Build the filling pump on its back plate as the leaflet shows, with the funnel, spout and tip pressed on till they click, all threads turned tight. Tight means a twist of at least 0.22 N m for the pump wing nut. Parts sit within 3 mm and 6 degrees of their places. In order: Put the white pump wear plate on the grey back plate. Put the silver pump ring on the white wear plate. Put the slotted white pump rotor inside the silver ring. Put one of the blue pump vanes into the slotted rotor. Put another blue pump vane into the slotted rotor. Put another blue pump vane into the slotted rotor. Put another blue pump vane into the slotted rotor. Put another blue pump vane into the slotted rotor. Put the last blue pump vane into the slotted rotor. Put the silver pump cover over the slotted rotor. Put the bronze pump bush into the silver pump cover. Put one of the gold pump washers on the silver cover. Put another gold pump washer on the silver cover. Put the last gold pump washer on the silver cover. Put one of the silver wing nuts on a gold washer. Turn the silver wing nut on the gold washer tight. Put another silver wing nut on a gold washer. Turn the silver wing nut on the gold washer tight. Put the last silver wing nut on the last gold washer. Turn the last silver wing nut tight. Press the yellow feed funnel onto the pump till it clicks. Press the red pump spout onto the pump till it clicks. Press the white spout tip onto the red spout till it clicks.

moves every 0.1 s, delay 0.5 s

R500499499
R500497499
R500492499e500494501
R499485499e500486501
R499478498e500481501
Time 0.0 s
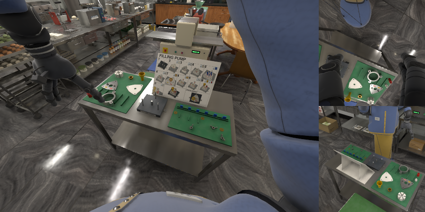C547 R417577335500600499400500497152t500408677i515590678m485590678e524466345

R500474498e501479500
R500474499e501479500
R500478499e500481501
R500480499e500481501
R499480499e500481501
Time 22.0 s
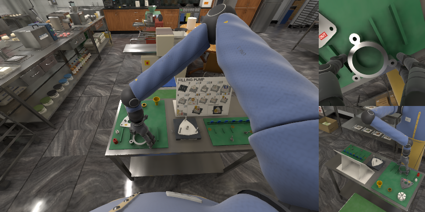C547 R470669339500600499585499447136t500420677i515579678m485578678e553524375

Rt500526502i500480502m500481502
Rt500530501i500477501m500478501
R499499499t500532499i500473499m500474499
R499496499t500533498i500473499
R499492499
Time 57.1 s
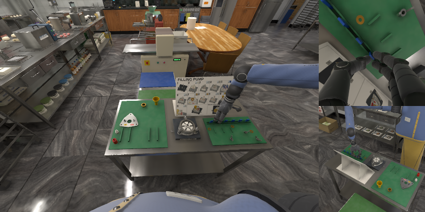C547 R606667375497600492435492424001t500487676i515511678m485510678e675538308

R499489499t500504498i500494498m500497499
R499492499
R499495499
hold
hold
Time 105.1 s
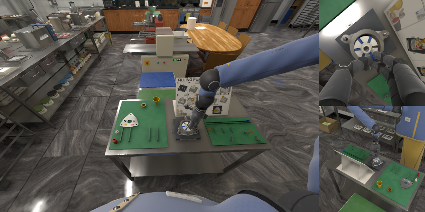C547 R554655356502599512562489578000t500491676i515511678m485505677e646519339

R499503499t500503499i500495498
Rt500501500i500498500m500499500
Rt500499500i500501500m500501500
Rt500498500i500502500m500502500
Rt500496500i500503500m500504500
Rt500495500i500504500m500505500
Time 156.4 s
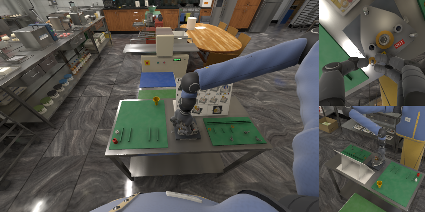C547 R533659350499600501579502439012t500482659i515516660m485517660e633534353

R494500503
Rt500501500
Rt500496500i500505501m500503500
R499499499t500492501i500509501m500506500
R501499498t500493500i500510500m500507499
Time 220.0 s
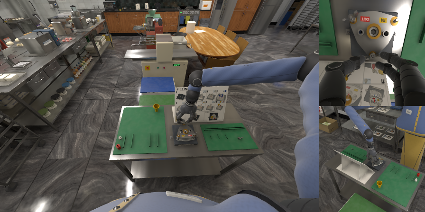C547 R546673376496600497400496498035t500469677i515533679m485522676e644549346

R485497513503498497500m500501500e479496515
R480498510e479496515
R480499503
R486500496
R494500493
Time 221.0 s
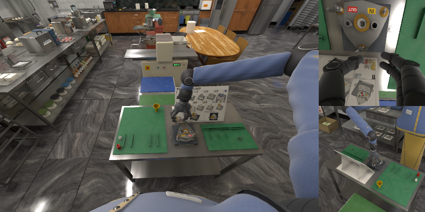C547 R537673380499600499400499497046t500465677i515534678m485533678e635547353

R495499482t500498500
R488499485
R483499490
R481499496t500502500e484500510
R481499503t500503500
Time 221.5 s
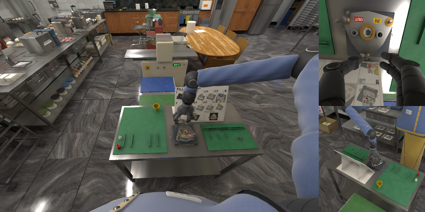C547 R541673374499600500400499497045t500466676i515534678m485533678e639548349

R484498509t500505499
R489499514t500505499
R496499518t500505499
R502499517t500503500
R508499514
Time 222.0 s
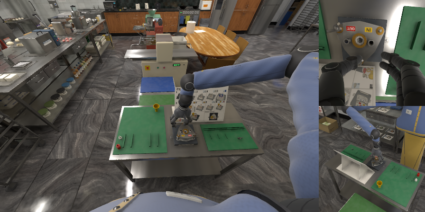C547 R535674369499600500400499497050t500461677i515534678m485533678e635549352

R513499510t500498501
R516499504
R517499497t500495501
R515499490t500495501
R510499485t500494501
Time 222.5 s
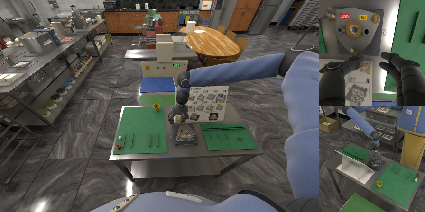C547 R533674377499600499400499497042t500469676i515534678m485533678e631549355

R503499482t500495501e507497495
R497499481t500496501e502498500
R490498484
R486499488
R483499494t500502499
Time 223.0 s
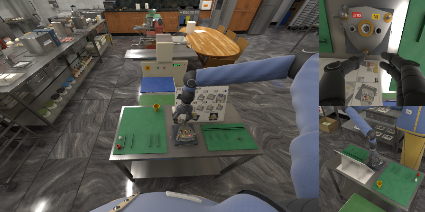C547 R541674376499600500400499497044t500467676i515534678m485533678e638549350

R482499500t500503499
R483499507t500505499
R487499512t500506499
R493499517t500506499
R499499519
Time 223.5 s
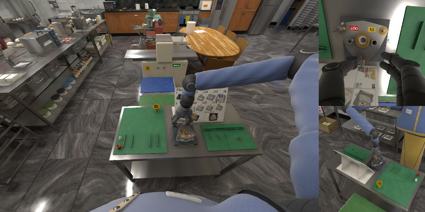C547 R537675369499600500400499496051t500460678i515534678m485533678e637550351

R507499516
R513499512
R516498505t500498500
R516498499t500496501
R515499492t500495501
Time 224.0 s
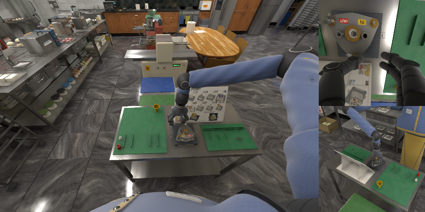C547 R532675375499600499400499497044t500467676i515534678m485533678e631551356

R512500488t500494501
R507500490t500494501
hold
Rt500497501e498496501
hold
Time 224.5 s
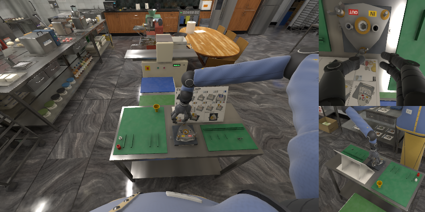C547 R539675378499600499400499497042t500469676i515534678m485533678e636550352

hold
Rt500501500
hold
hold
Rt500501500
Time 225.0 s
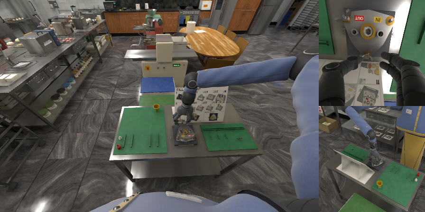C547 R541675376499600500400499497048t500463677i515534678m485533678e639550350

hold
Rt500502499
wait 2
R499498491t500502500
R498498484
R493499482t500502500
R487499485
R483499492
R481498498
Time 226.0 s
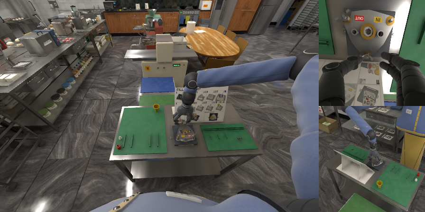C547 R542675375499600499400499497047t500464677i515534678m485533678e639550350

R482498505t500503499
R485498510
R491498515t500504499
R497498518
R504499516
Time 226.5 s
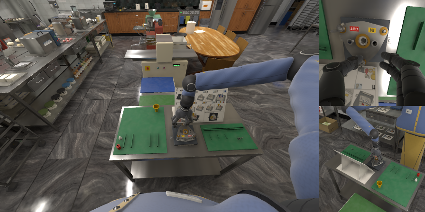C547 R537675369499600500400499497047t500464677i515534678m485533678e636551351

R510499514
R514499508t500498501
R517499503t500496501
R517499495t500495501
R514499489t500494501
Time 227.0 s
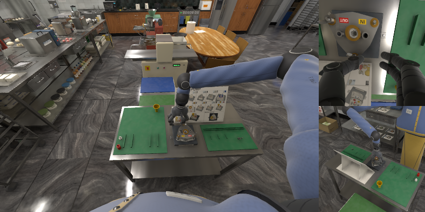C547 R532675375499600499400499497043t500468676i515534678m485533678e631552355

R509499485t500494501
R503499482t500494501
R495499482500500499500t500496501
R489499484
R485499490
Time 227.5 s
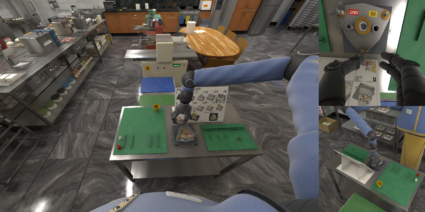C547 R539675378499600499400499497042t500469676i515534678m485533678e637552351

R482499495t500502500
R483499501t500504499
R485499508t500506499
R488498513t500507499e489489508
R494498518e492487505
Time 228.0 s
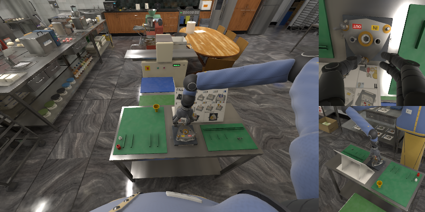C547 R539675370499600500400499496050t500461677i515534678m485533678e638553350

R501499519
R508500516t500501500
R514499510
R517498505
R511498501t500497500
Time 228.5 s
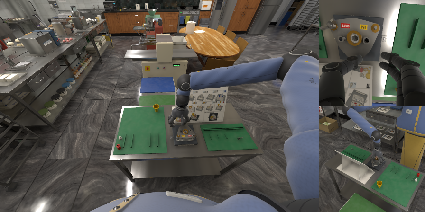C547 R532675372500600499400500497047t500464677i515534678m485533678e631551356

Rt500495500
Rt500495501
Rt500494501
hold
R501499499t500495501
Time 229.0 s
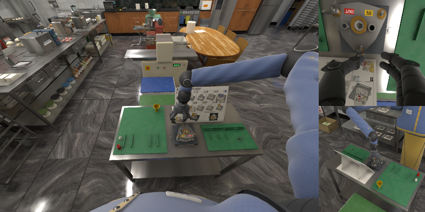C547 R537675379500600499400499497042t500469676i515534678m485533678e634549353

Rt500495501
Rt500495501
hold
hold
R506499495t500496501
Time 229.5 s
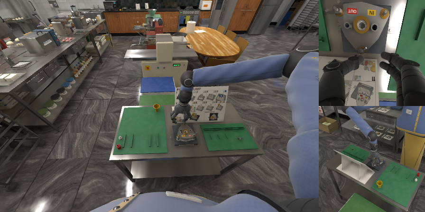C547 R538675379500600499400499496044t500467676i515534678m485533678e634549353

R511499490
R510499487
R505499485
R501499486
R497499489t500499500
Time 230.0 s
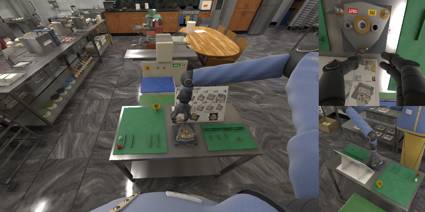C547 R538675379499600499400499496046t500465677i515534678m485533678e634549353

R496499490
R496499491t500502499
Rt500504499
Rt500505499
Rt500506499
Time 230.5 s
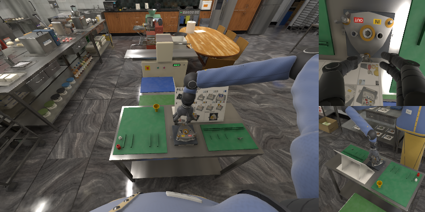C547 R541675374499600500400499496049t500462677i515534678m485533678e638549350

Rt500507499
R497499497t500507499
Rt500508499
Rt500508499
Rt500509498
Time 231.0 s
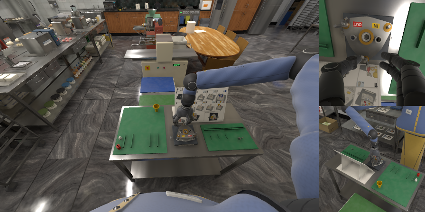C547 R540675371500600500400500496051t500460677i515534678m485533678e638550350

hold
Rt500510498
R497499497
R495499496t500510498e501499500
R494499494t500510498
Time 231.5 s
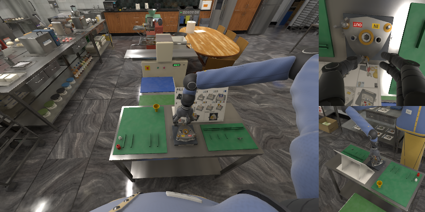C547 R540675371500600500400500496049t500462677i515534678m485533678e638550350

R493499494t500511498
R493499494
Rt500513497
R494499494t500515497
hold
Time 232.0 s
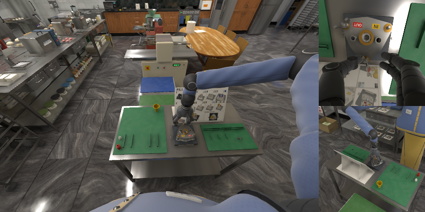C547 R540675371500600500400500496048t500463677i515534678m485533678e637550350

Rt500517496
hold
Rt500518496
Rt500519495
Rt500520495
R495499495t500521495
R499499496t500521495
R504498498t500521495
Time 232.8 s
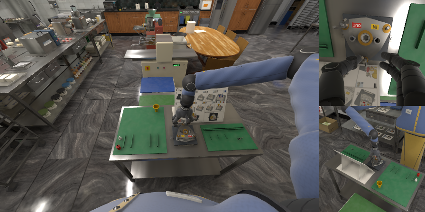C547 R539675371500600500400500495050t500461677i515534678m485533678e636550350

R504495501t500520495
R502492502t500510497
R500486502t500505498i500498500m500499500
R500483501t500502499
R506482499t500497501
R516482496500501500500t500493502e518488485
R529485493500502500500t500493501
